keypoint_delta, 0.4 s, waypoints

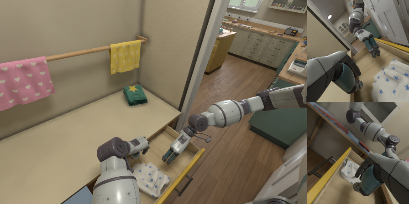R 179 742 460, -29 95 -9, -67 -27 -69, 17, tips 21 39 153, 30 77 154, 6 77 154. L 14 703 457, 7 97 24, -67 23 -71, 18, tips 22 -39 153, 30 -77 155, 6 -78 154. Base. Camera 1526, 7 61 79, 99 -12 0

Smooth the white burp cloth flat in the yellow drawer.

R464511490449483489458475498t501500500i500499500m500500500 L498545489508495529512483533t500500500i500500500m500501500 B500500500
